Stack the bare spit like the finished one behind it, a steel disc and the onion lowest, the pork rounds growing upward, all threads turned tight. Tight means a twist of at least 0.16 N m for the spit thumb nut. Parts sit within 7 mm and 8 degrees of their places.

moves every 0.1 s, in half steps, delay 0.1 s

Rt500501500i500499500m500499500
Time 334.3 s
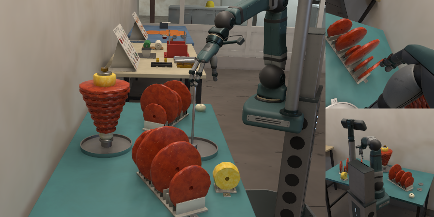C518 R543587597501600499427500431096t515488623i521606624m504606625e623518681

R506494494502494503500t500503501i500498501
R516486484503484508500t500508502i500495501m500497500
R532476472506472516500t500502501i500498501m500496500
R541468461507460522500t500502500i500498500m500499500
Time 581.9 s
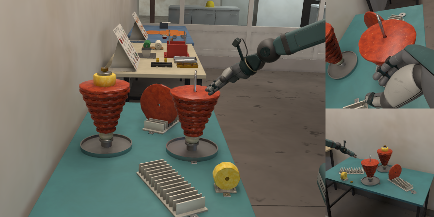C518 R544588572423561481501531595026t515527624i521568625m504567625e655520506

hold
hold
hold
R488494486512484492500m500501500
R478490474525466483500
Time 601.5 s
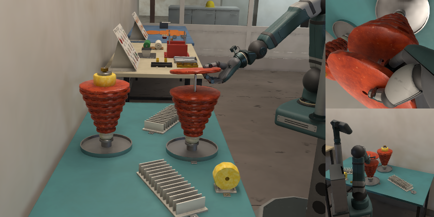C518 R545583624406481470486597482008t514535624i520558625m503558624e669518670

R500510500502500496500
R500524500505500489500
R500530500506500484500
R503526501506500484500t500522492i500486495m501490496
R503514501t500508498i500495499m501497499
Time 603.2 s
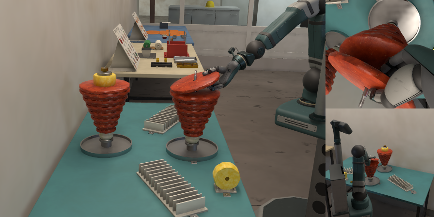C518 R546590624405494470498599487013t516537623i521564625m504565625e667518669

Rt500501500i500496499
Rt499500500i500497499m500497499
hold
R501498502t499500500i500498499m500498499
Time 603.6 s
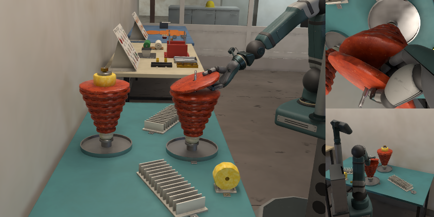C518 R546590624405494470498599487014t515536623i521564625m504565625e667518669

R513498506501500497500t500501500i500499500m500499500
R528498510503500493500t501500500i500499500m499500500
R539500512503500491500i500499500m500499500
R540504514505500489500i500499500m500499500
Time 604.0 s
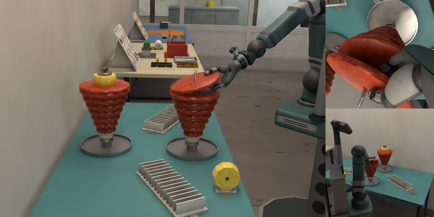C518 R549590625405497470501599488016t515536623i521565625m503567626e672518671

R539510512505498489500
R539514512505498489500m500498499
R537516512503500491500
R535516513503500491500
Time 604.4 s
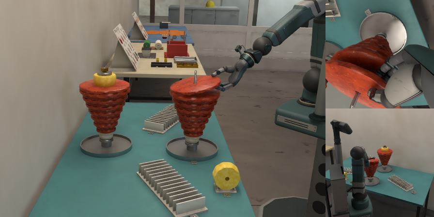C518 R556592627405504469507599491016t516536623i521566625m504567626e676518673

R537514512503500491500
R539506512503498491500t500498500i500501499m501500499
R539472512
R537444509499500496500t499493501i500503500m500503500
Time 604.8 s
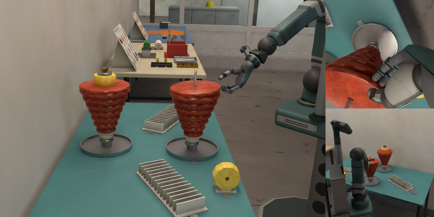C518 R565594630406511469514599493016t516535623i521565625m504566625e685518677

R524446489483510492500t499492501i500503501
R506470465468522488500t500490501i500505501m500504500
R493494450460528483500t500492501
R493506447456530481500t500493500i500505500m500505500
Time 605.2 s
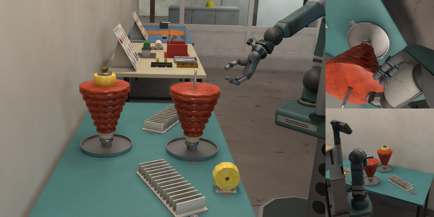C518 R568586627404513476519596478029t515526624i521570625m504570625e687519679

R498512446456530481500t500495500
R498514446458530480500t500495500i500504500m500505500
R496512447457530478500
R496510447457532478500t500495500i500504500m500504500
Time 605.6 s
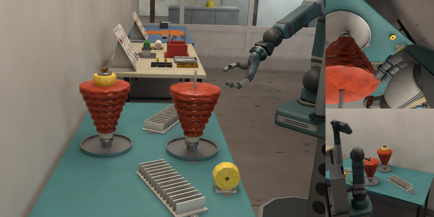C518 R567589617403522492523581446040t515520624i522574625m504575625e680518676

R496510447458532477500
R496510447458532477500t500495500i500505500m500504500
R497510449458532477500
R496510450460532476500t500496500i500504500m500504500
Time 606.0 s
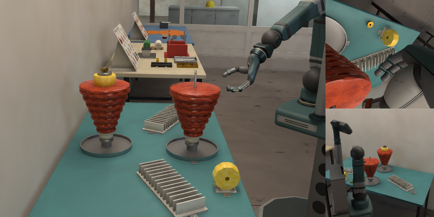C518 R566591608407537506518557420049t515515624i522579625m504579625e674518672

R496510450460532476500
R497510452460532476500t500496500i500504500m500504500
R495510453462532475500
R495508456465530476500
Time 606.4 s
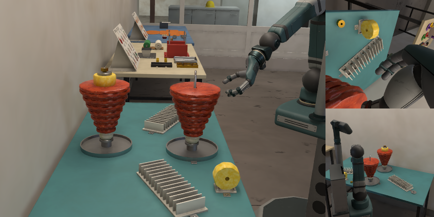C518 R565594599418555513506530405057t515511624i522583625m504583625e668518667

R497506471476520485500
hold
hold
R502500499
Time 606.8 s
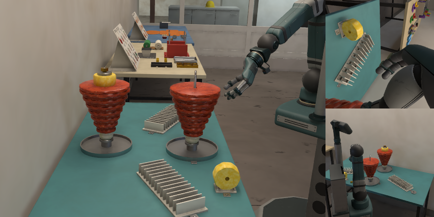C518 R564595594425565513496516401059t515510624i522584625m504584625e666519665

hold
R502500499500500500500
R499502491491506494500t501498500i500502500m500502500
R495506474477520484500
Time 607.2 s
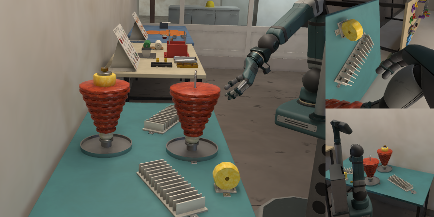C518 R565595593426566513495514401060t515510624i522584625m504584625e666519665

R492508462467528476500t500496500i499504500m500504500
R491508458463532474500
R494510458461532473500t500495500i500504500m500504500
R494510458461532473500
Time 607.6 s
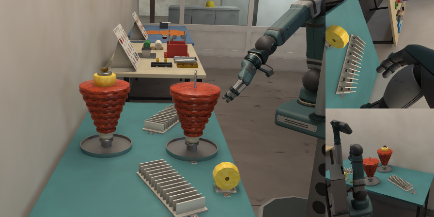C518 R563598585441581509475492404068t515506624i521588625m504588625e661520661

R493510457461532473500t500496500i500504500m500504500
R491510458462532472500t500497500
R492510459462532472500t500496500i500504500m500504500
R493512461462530472500
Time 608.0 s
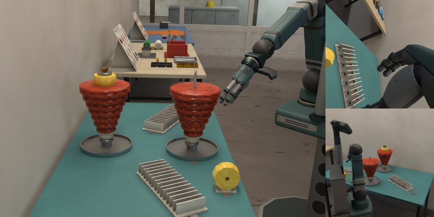C518 R562601576460591497451475417076t515501624i521592625m504592625e656522656

R493512461461530473500t500496500i500504500m500504500
R493512461461530473500
R493514461461530471500t500496500i500504500m500504500
R493514461461530471500
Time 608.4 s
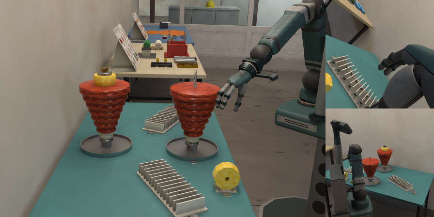C518 R561603569473594481431467435083t515498624i521596625m504596625e653524653

R493514461461530471500t500496500i500503500m500504500
R493514461461530471500i500502500
R493514461461528471500t500496500i500504500m500504500
R495516463461528471500
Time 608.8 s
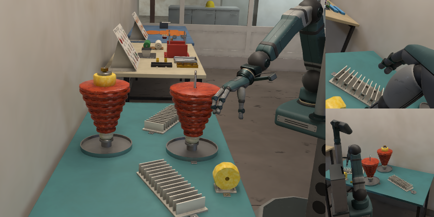C518 R560606559489590457412471463093t515493624i521601625m504600625e648527647

R495516463460528469500t500497499i500503499m500504500
R495518463460528469500
R495538463460526469500t500497499i500503499m500504500
R495564463463526469500
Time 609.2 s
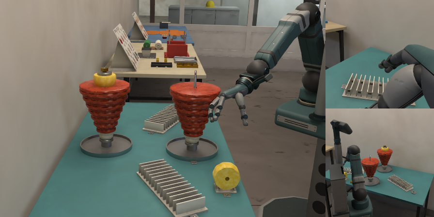C518 R559610550496576435402485488096t515490623i521601626m504604625e643531642

R494594470470520477500
R496614483481512486500
R500610493491506494500
R502588499
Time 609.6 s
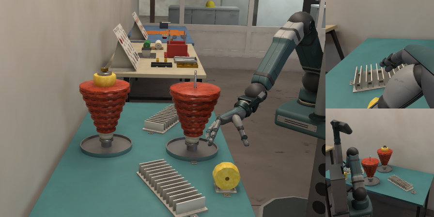C518 R559628546498566425400496499096t515488623i521606624m504606625e637538635

R501554502
R499524503
hold
R500498500
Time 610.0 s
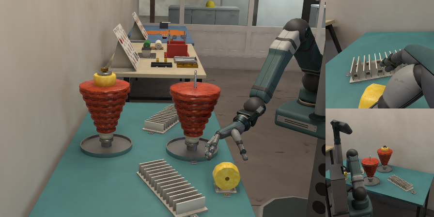C518 R559638546498566424400496500096t515488623i521606624m504606625e632544630

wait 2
R500526500
R500552500t500501500i500499500m500499500
R500562500
R500552500t500503501i500497501m500496500
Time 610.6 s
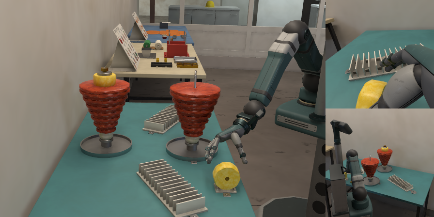C518 R559643545498566425400496500096t515488623i521605624m504606625e631547629

R501540502t500507502i500499500m500498500
R500532500t500502501i500498501m500498500
R500518500
R500506500
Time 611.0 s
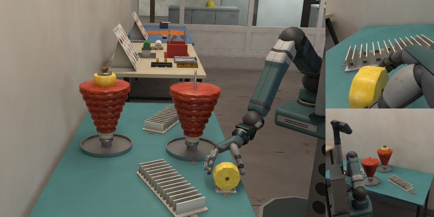C518 R559652545498566425400496500095t515493624i521603625m504603625e627552626

hold
R501500502t500505500i500496500m500494500
Ri500497500
Ri500496500
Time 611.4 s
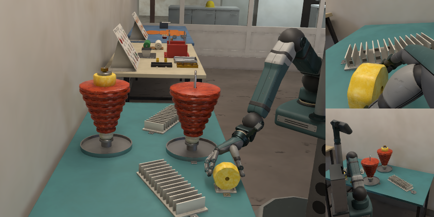C518 R559653545498566425400496500089t515495625i521599626m504599625e627553625

Rt500504500i500496500m500495500
Rt500505500i500495500m500495500
Rt500505500i500496500m500495500
Ri500499500m500499500
Rt500510501i500496501m500497500
Rt501516501i500492501m500495500
Rt501517501i500490501
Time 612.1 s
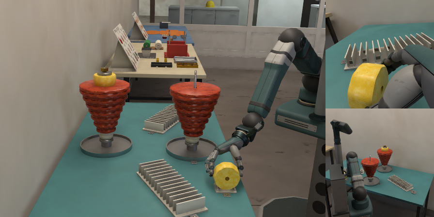C518 R559653546498566425400496500080t515501624i521595626m504595625e627552625

Rt501517501i500489501m501492500
Ri500489501
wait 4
R499500498
hold
hold
